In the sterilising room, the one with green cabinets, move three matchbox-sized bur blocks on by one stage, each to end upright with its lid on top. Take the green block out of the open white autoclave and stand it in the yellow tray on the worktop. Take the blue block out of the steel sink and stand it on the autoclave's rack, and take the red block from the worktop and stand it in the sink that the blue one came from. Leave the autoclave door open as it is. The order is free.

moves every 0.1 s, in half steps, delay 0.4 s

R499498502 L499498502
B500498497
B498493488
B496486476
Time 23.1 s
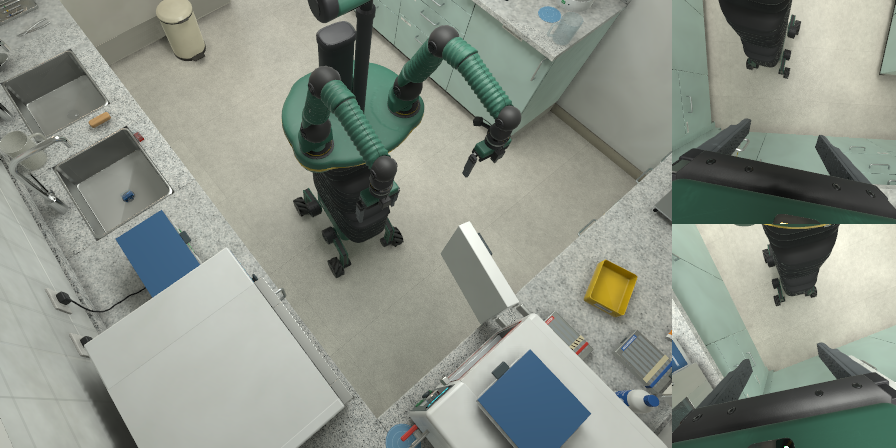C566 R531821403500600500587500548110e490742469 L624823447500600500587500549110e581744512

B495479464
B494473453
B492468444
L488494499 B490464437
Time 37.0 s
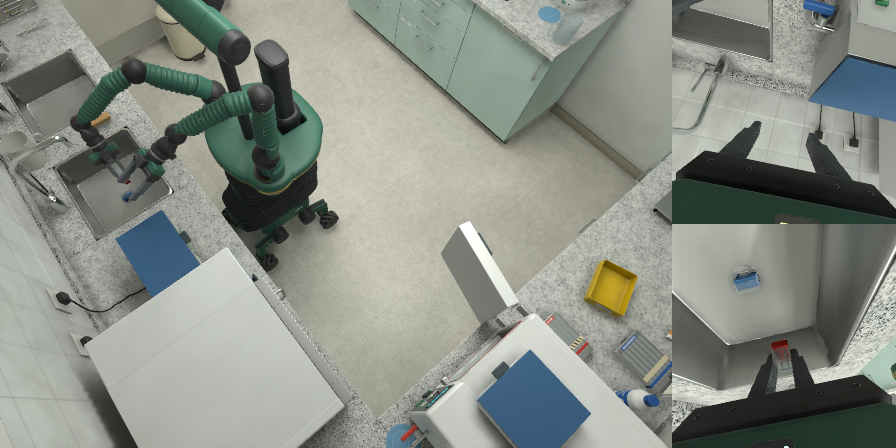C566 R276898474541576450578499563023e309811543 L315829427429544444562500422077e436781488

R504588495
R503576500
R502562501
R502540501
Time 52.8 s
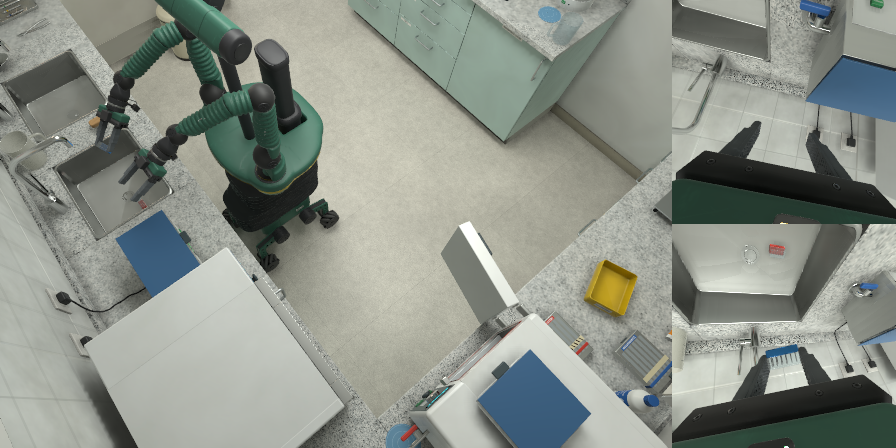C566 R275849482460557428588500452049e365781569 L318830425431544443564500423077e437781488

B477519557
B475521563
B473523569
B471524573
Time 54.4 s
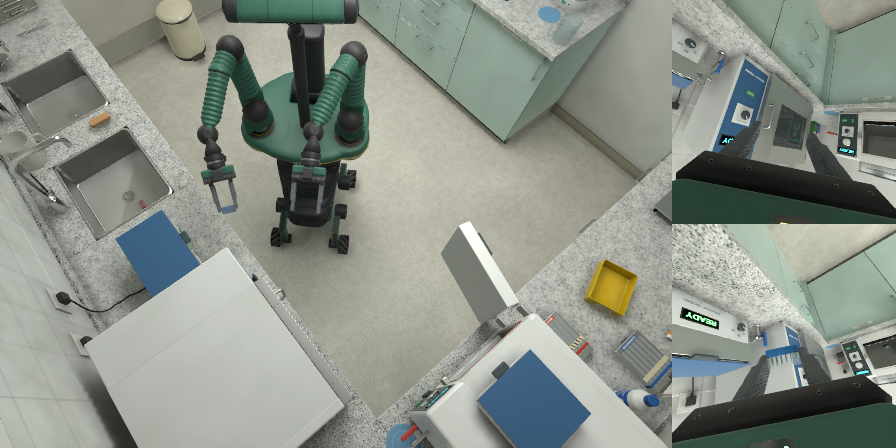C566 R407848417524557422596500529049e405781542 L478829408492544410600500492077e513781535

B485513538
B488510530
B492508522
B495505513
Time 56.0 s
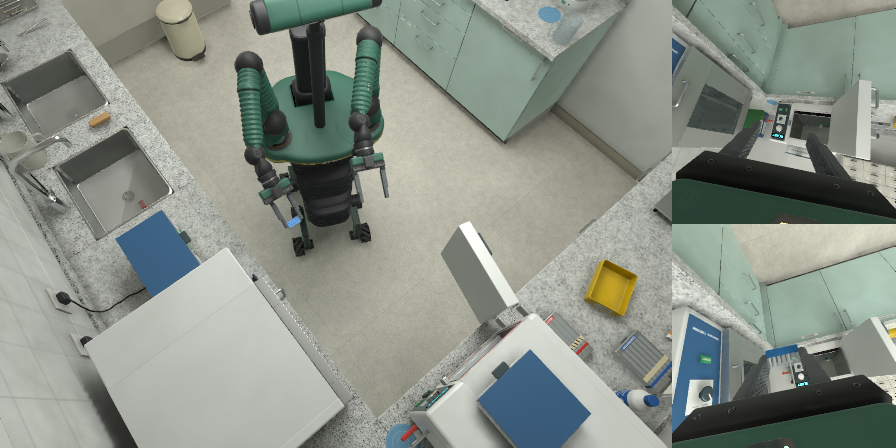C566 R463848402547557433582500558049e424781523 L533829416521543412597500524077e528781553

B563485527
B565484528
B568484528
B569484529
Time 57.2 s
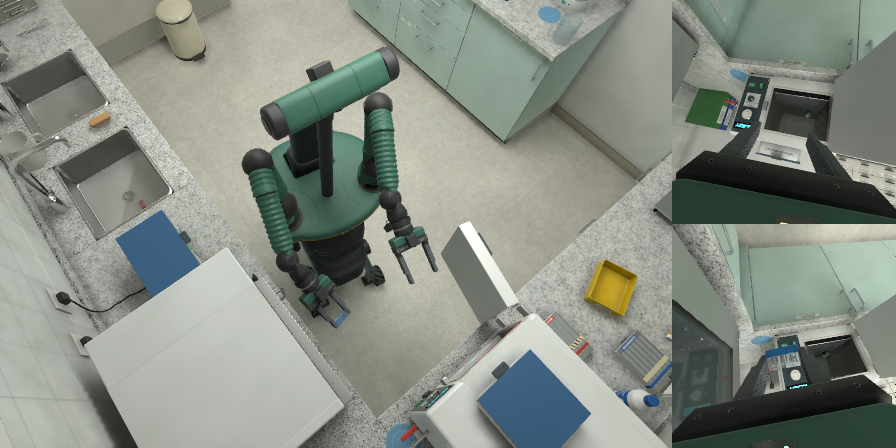C566 R506849316562557447565500576049e439781426 L571829346542544420588500547077e533781480

B548488520
B543489518
B537491516
B531493513
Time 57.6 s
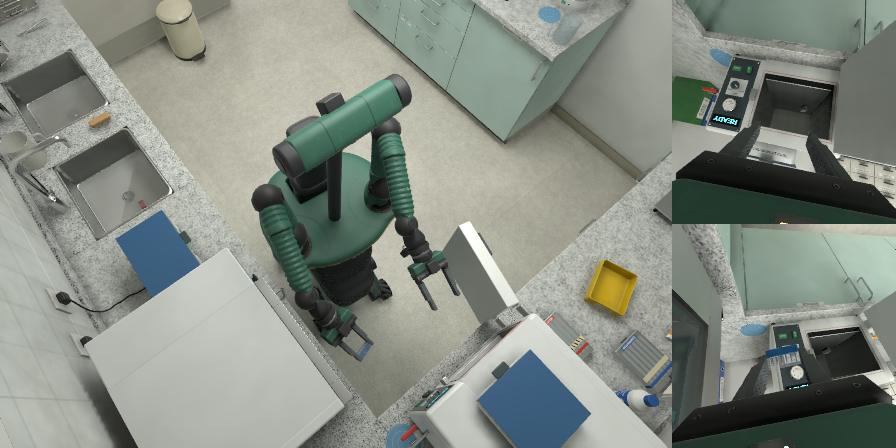C566 R524848292566557452559500581049e448781395 L587829327548544424585500553077e538781457

B525494511
B518495508
B511497505
B505499502
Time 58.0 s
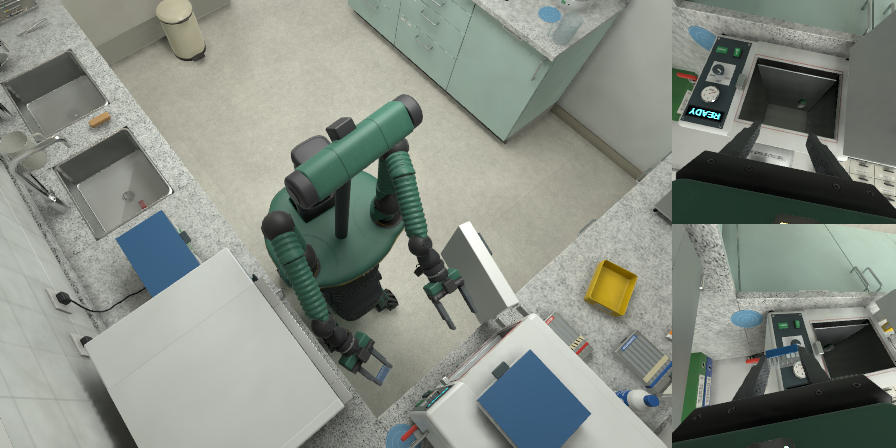C566 R538849276569557455555500584049e457781374 L598830314552544427582500558077e543781440

hold
hold
hold
hold
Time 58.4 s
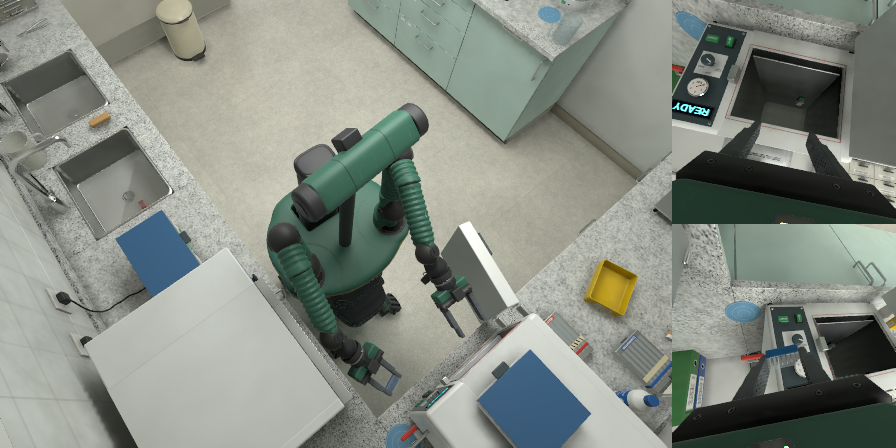C566 R544849270570557457553500585049e461781365 L603830310554544428580500560077e546781433

L506508499500498500485
L511520496
L523540490498496499500
L532558484498492499500
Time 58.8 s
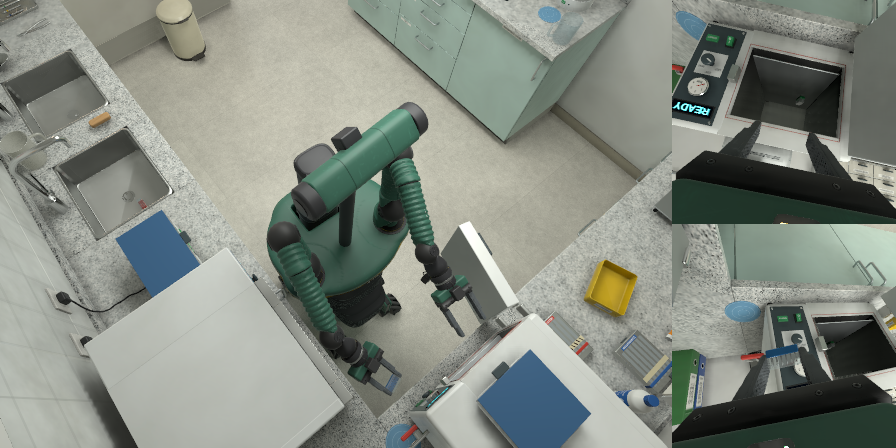C566 R544848270570557457553500585049e462781364 L603829310554544428580500560077e546781433

L539572479498492499500
L541580476498492499500
L543582477497490498500
L543578477497490498500
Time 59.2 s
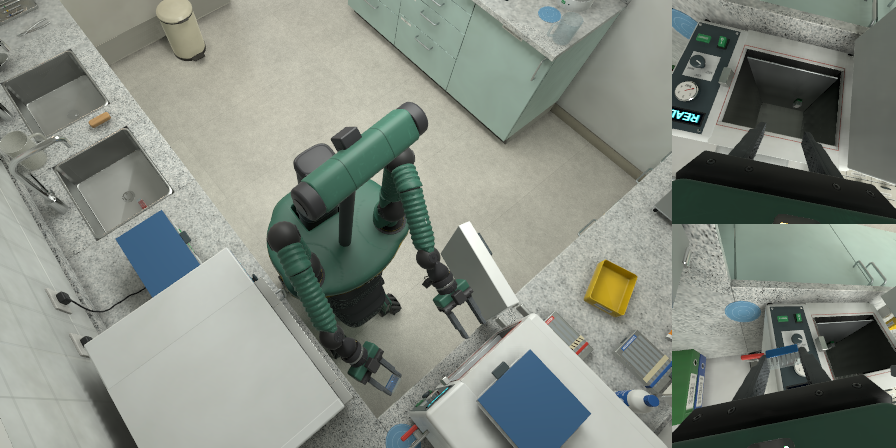C566 R543848270570557457553500585049e462781364 L607836308556543429579500562062e547781429

L546570470497492498500
L551558463498494499500
L556540453498496499500
L561524443498496499500
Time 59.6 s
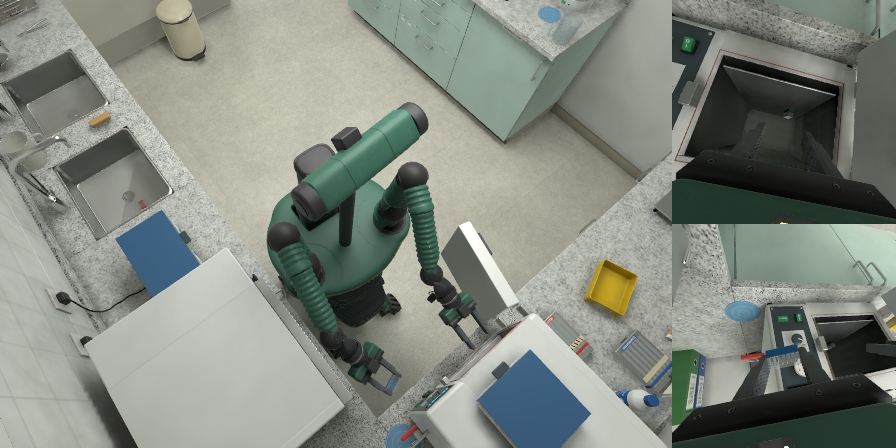C566 R544848270570557457553500585049e462781364 L616854303561542433574500567062e556782414

L565512439
L566506437
L563504440
L556504447
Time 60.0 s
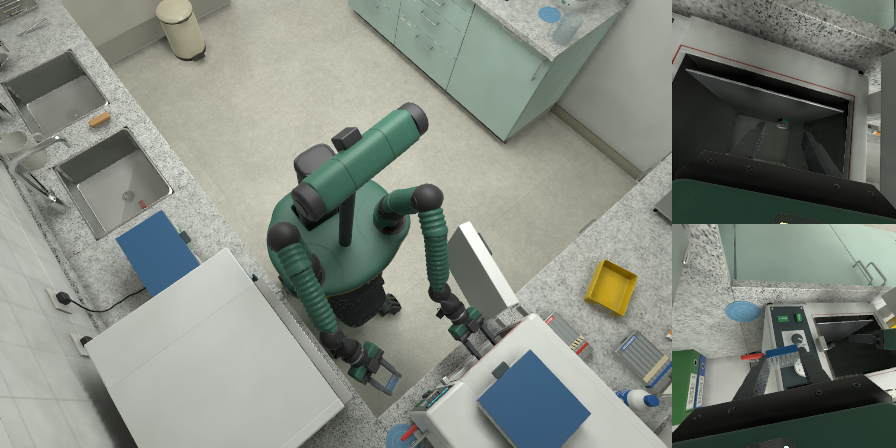C566 R544848270570557457553500585049e461781364 L627866293564541435571500570062e567787399

L541502463
L525500477
L513496490
hold
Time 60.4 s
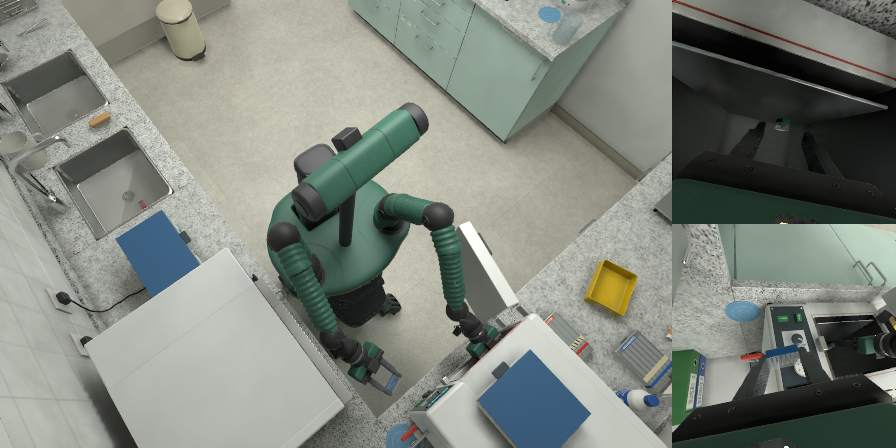C566 R544848270570557457553500585049e461781364 L641868280565541436571500571062e576795387

hold
hold
L510502490
L524506475
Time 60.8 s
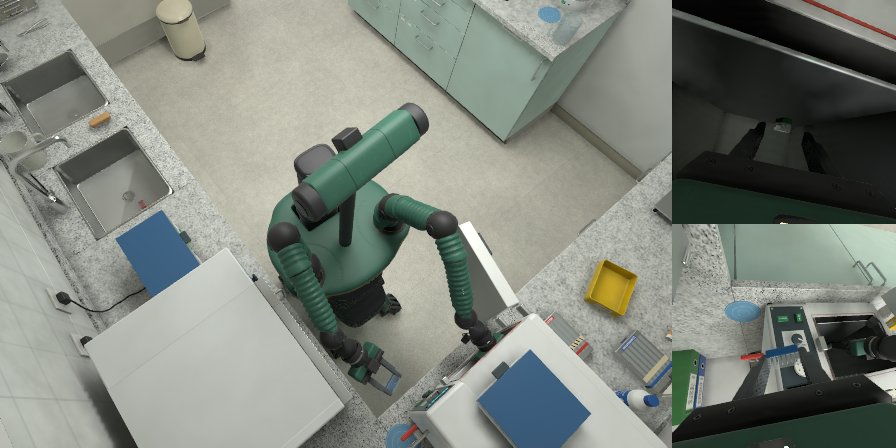C566 R544848270570557457553500585049e461781365 L646869275565541435571500571062e579800383

L540512460499502502500
L550516451
L552512452e515556454
L544506456
L530500467
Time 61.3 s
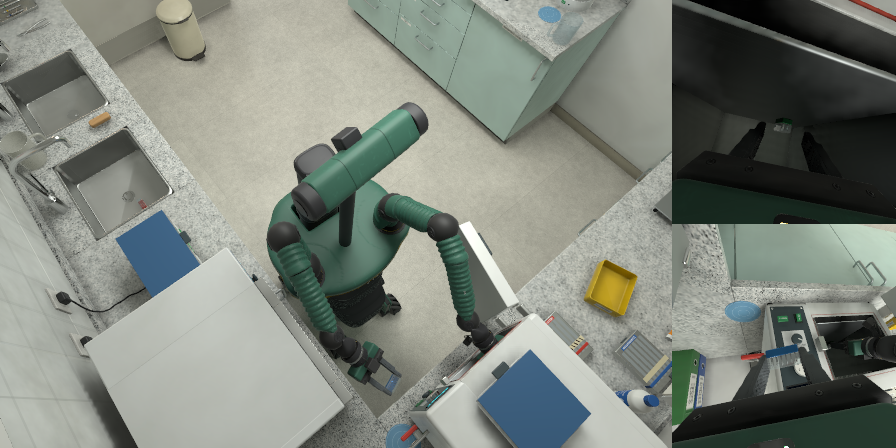C566 R543848270570557457553500585049e461781365 L649870273565541435571500571062e581803380

L519496482
L508494493
hold
hold
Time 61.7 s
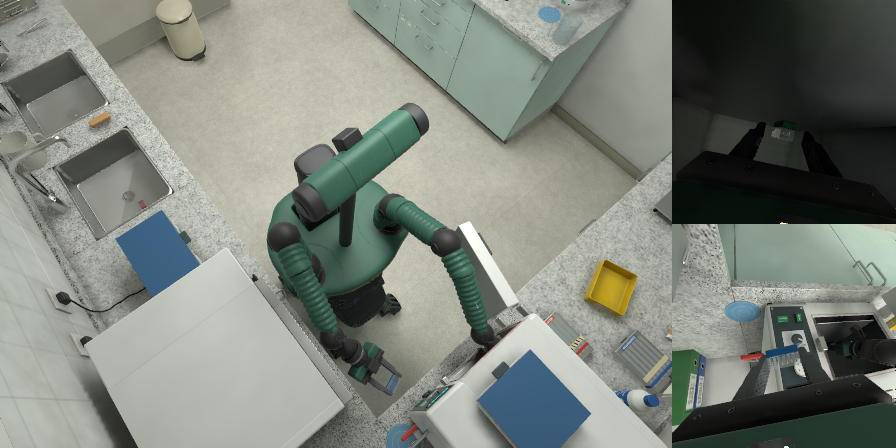C566 R544848270570557457553500585049e461781365 L658874264564541435571500570062e585813372

L500496503498500499460
L500498503498500499460
L500498503500500500460
L500496503500500500462
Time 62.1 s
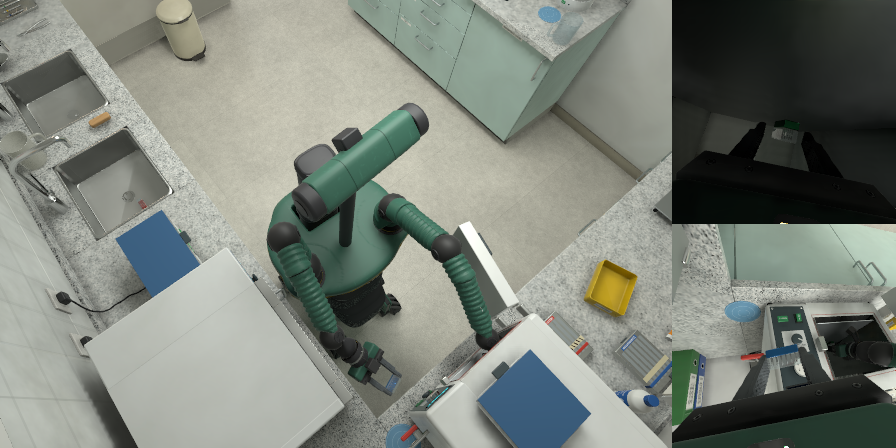C566 R544848270570557457553500585049e461781365 L662874260564541435571500570062e585817370

hold
hold
hold
hold
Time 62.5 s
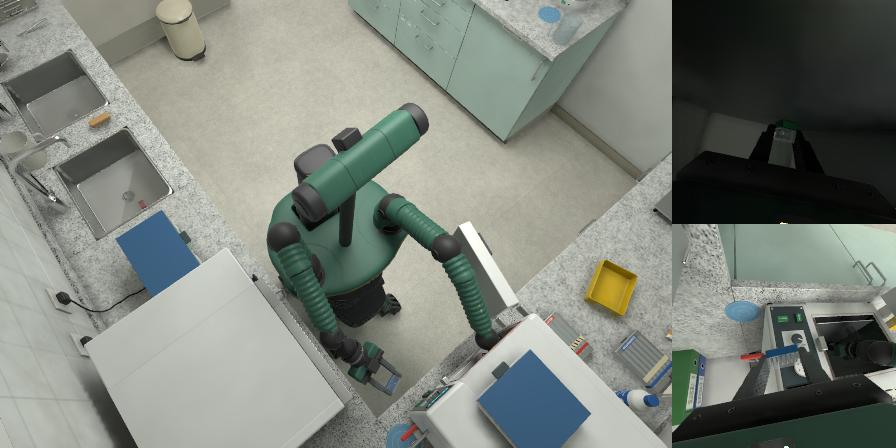C566 R544848270570557457553500585049e461781365 L662874260564541435571500570024e585817370

L484490518
L466486537
L449482557
L438484568
L428484574
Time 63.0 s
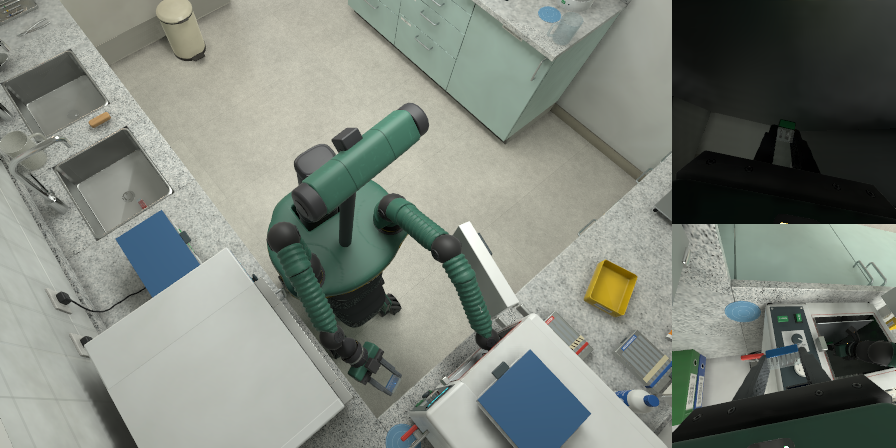C566 R544848270570557457553500585049e461781365 L662874260564541435571500570023e585817370

L426484577
L425484578
L426482580
L428480581
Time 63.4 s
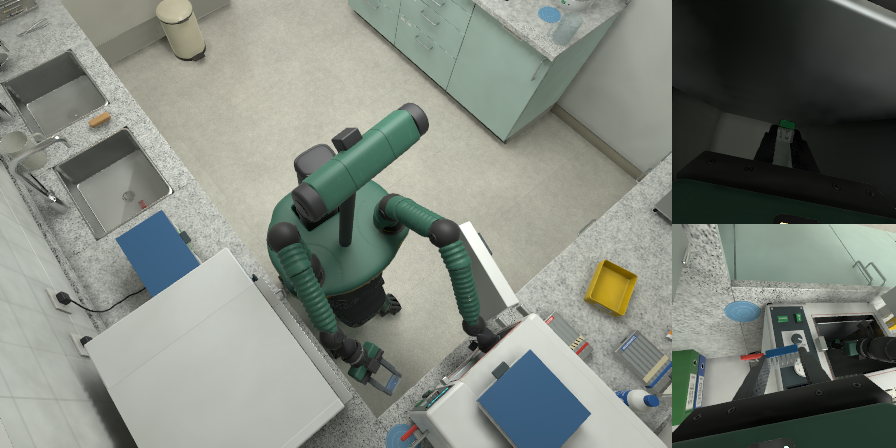C566 R544848270570557457553500585049e461781365 L650871271564540434572501570023e582805378

L428478581
L429474579
L434468576503500502500
L445452569505500504500
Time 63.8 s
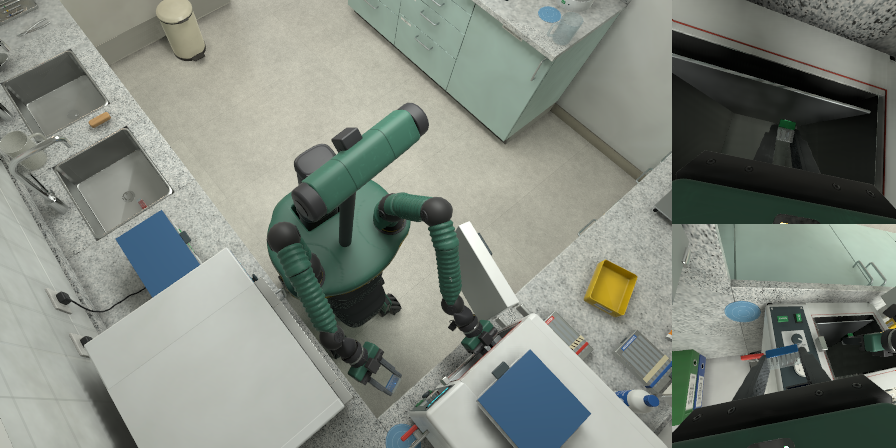C566 R544848270570557457553500585049e461781365 L634867287564540434572501570023e574793390

L457438560506502505500
L471424548508502506500
L479416537510502507500
L487414530511504509500
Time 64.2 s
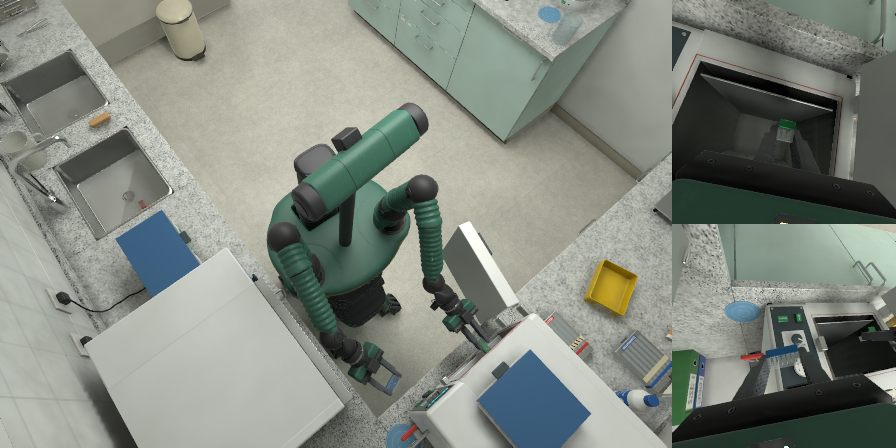C566 R544848270570557457553500585049e461781364 L619861303563541434572501569023e563784405

L494418528511502509500
L498416526510502510500e496500542
L505410529511500511500e509500534
L510404533513498513500
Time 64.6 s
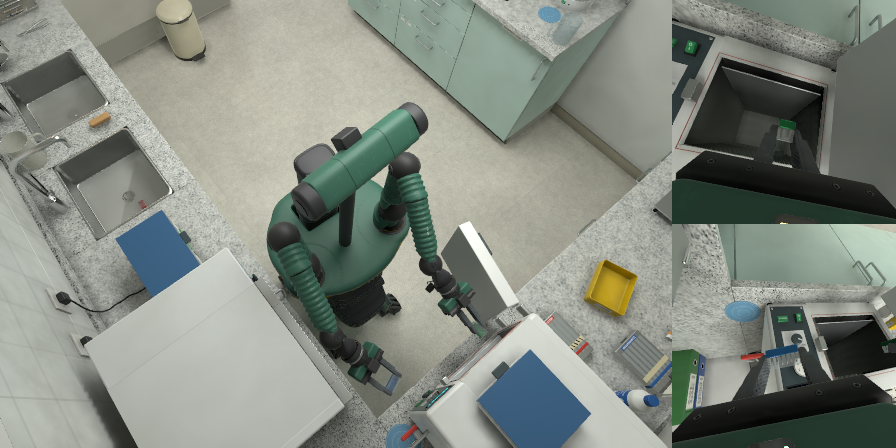C566 R544848270570557457553500585049e462781364 L613846313560548436573500568023e551781422

L514406534515498514500
L513414530513498513500
L509436522510500510500
L505460514506500505500
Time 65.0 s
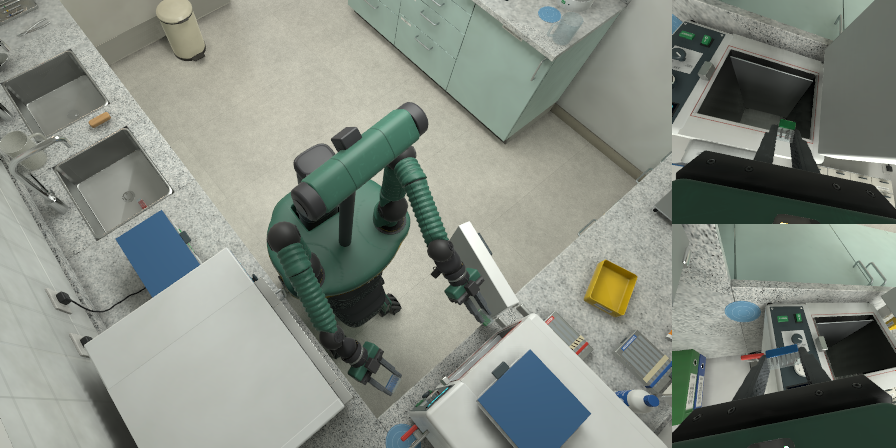C566 R544848270570557457553500585049e462781364 L614828319556557440573500568023e548781432

L501480508
hold
hold
hold
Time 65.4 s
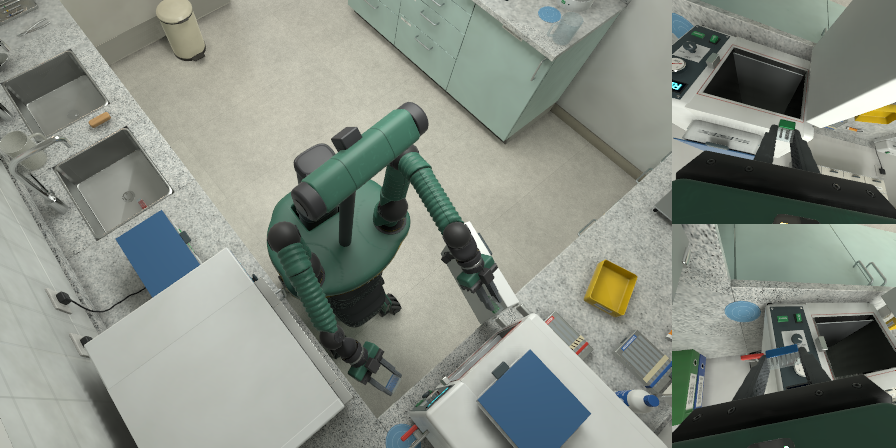C566 R544848270570557457553500585049e462781364 L616813324551566446572500569023e550781432

B500501500
B500507501
B500517502
B500529502
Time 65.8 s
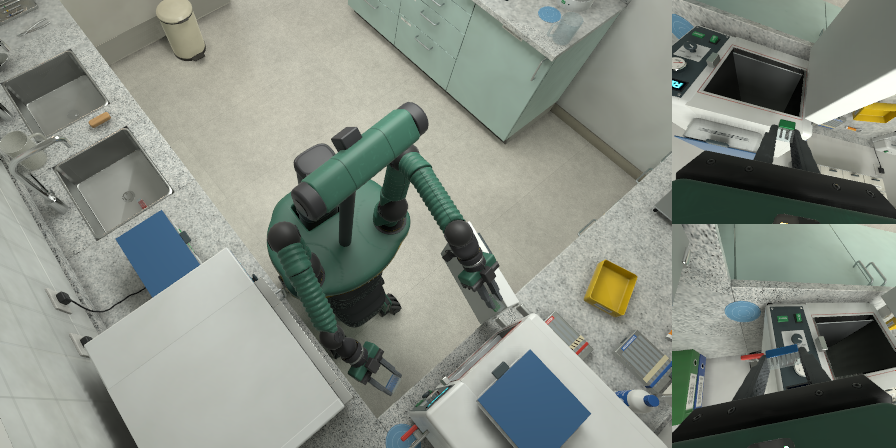C566 R544848270570557457553500585049e462781364 L616812324552567446572500569023e550781432

B499540503
B498549504
L510498510499500502500 B498555505
B499560505
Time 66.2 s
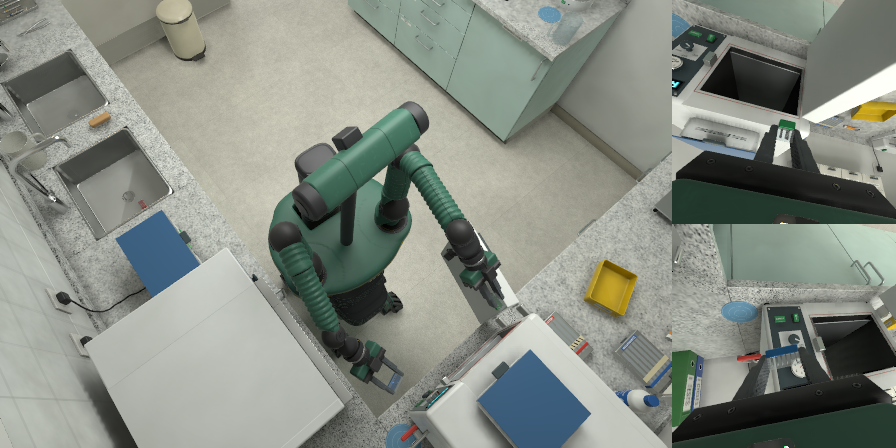C566 R547849272570557457552499585049e465781366 L619811326552567447572499569023e553781434

B499563505
B498564506
L498496503 B498562506
B498558505
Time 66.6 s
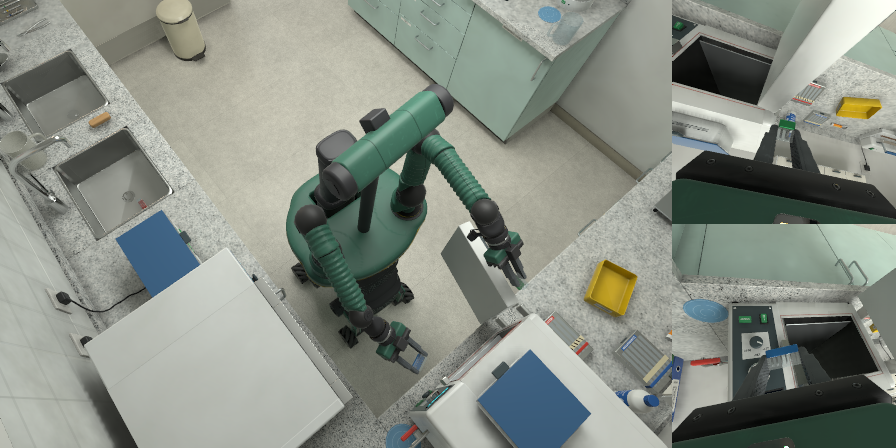C566 R568848288570557458551500586049e481781379 L639812344552567447571500570023e569781447

B499553504
B499546504
B499536504
B499526502
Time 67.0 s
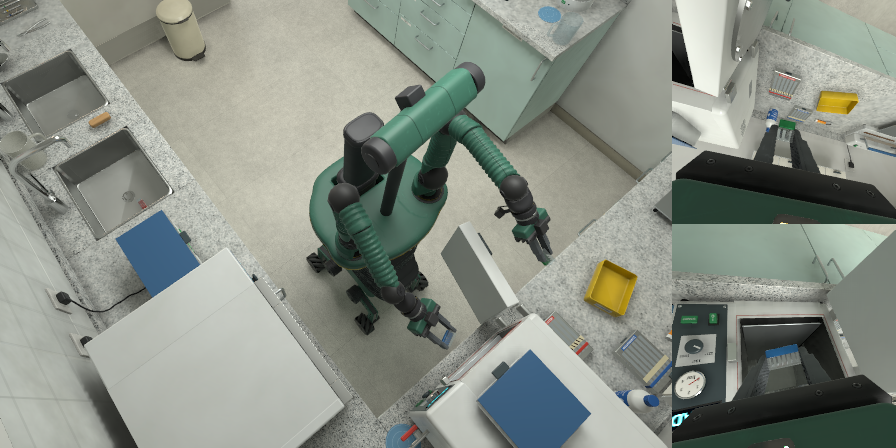C566 R592848306571557459550500587049e504781395 L663812363553567448570500572023e591781465

B500514501
hold
hold
hold
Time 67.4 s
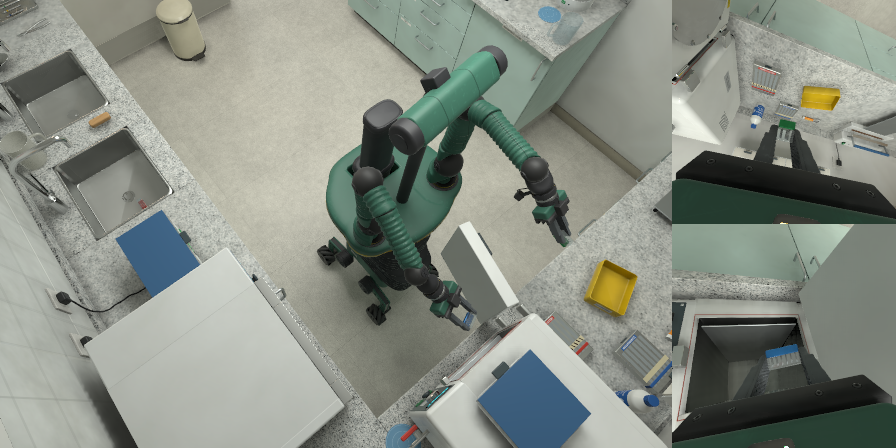C566 R609848319571557460549501587049e520781408 L679812377553567448569501572023e606781479

hold
hold
L502498507
hold
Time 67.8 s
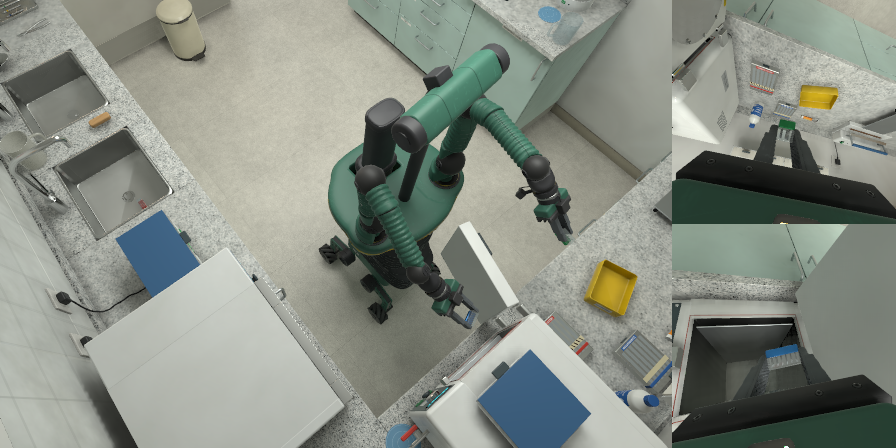C566 R609848319572557460549500587049e523781410 L679812377554567449569500572023e609781481

R504500501
R512506501500498497500e522498497
R520510500501498496500e535496494
R524514498500498493500e540498490
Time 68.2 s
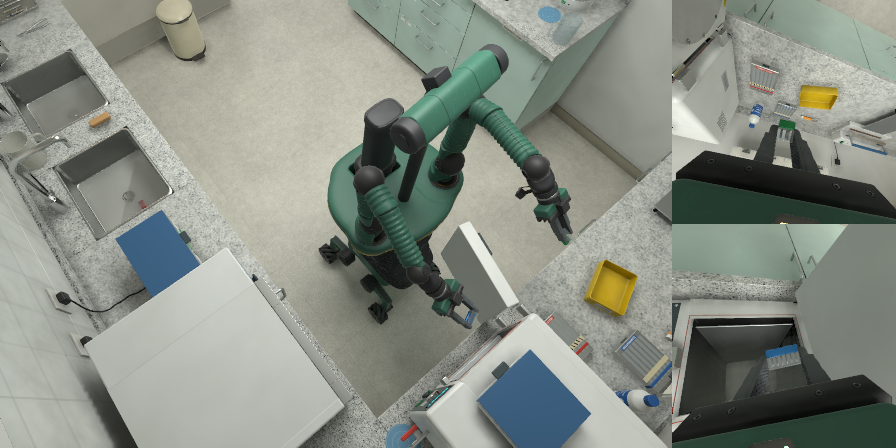C566 R610848320572557460549500587049e523781410 L679812378554567449569500572023e609781481

R529516492499498492500e547500485
R526520482496502489500
R522522471495506486500 L499496502
R515526461493510487500
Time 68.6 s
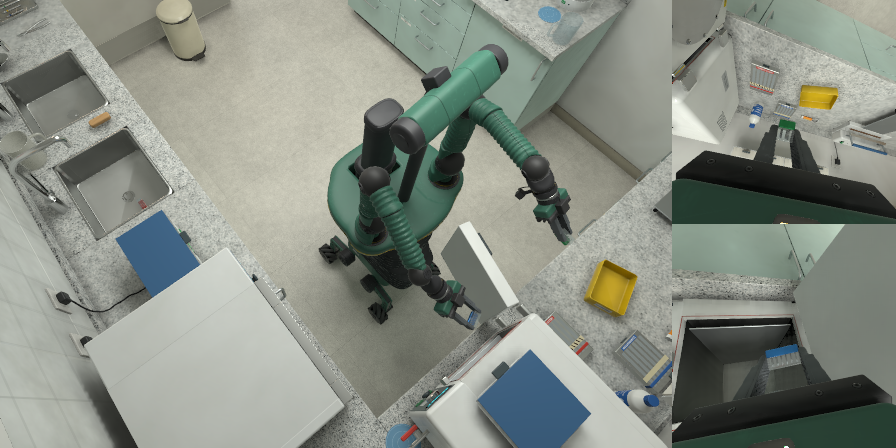C566 R613850320573556461548498588049e527781409 L679812377554567449569500572023e609781481

R506528452491514488500e548510461
R496528446490516490500e537512458
R483528444490518490500e532514459
R476526449490518493500e528514463
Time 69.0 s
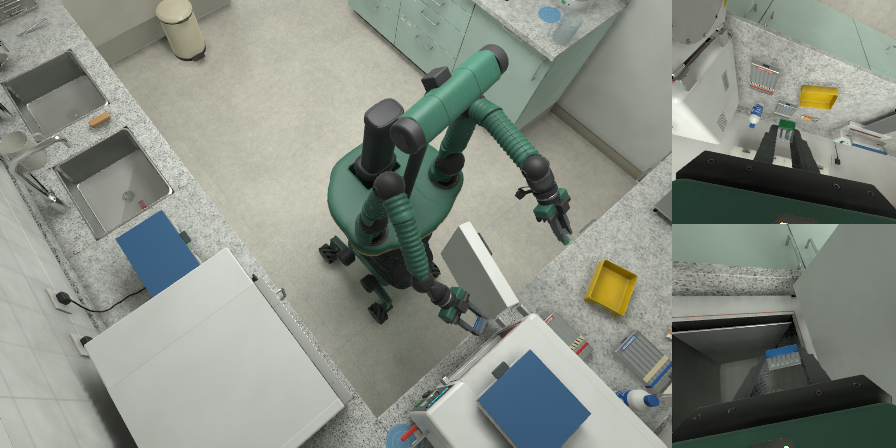C566 R618856315577549458550496587049e538781405 L679812377554567449569500572023e609781481

R474522458492518497500e520512470
R479516469494514498500e514508478
R486510482496510499500e508506486
R492502494
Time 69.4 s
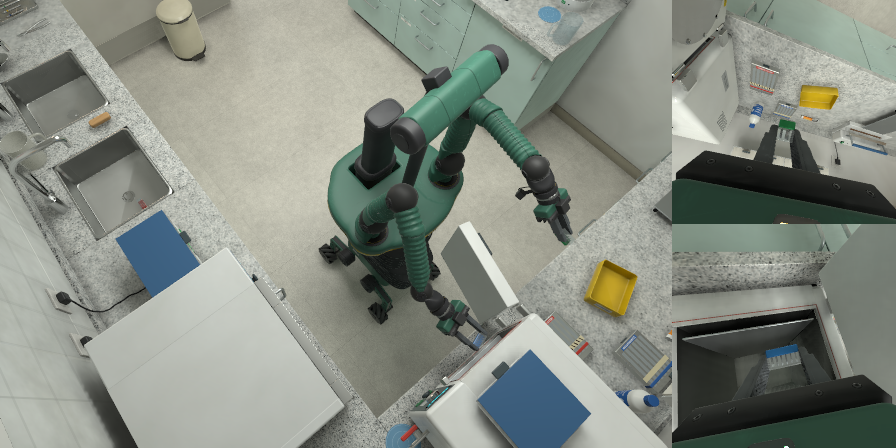C566 R617863303574541447559498581049e547784397 L679812377554567449569500572023e609781481

hold
hold
hold
R508500493 L510502500
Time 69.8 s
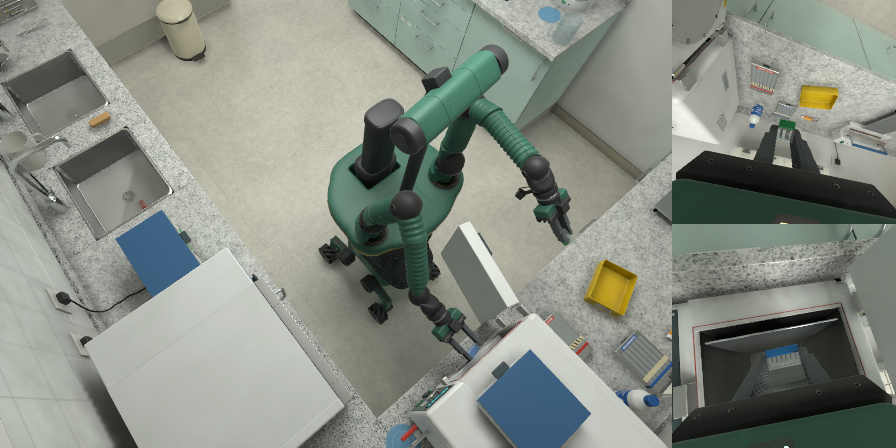C566 R614866296570538439566500575049e551786392 L679812377554567449569500572023e609781481

R517504481 L525510497
R533510460 L550524493500498500500
R543514444 L571536489
R550518435 L585542484500498500500
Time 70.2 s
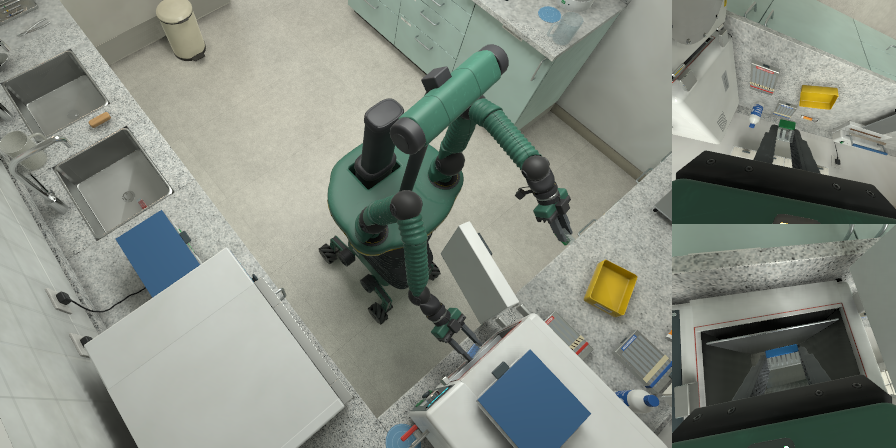C566 R614866296570538439566500575049e550786392 L679812377554567449569500572023e609781481

R550518435 L591544484500496500500
R543516444 L592544485500496500500
R532514459 L591546487500498500500
R521510473 L587548486500498500500
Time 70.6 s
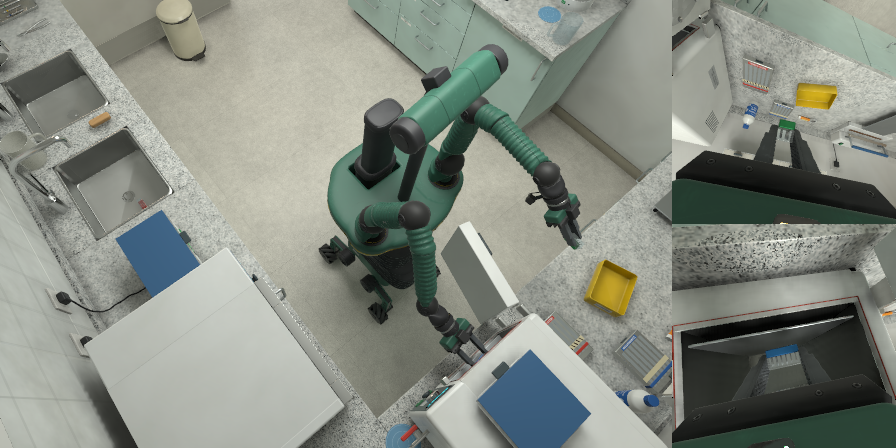C566 R622869287570538439566500575049e557790385 L691818375554567450568500573023e611781476

R511506486 L587552486500496500500
R504502495 L582556485
R500500500500500500524 L579560482498498499500
L575566482498496499500
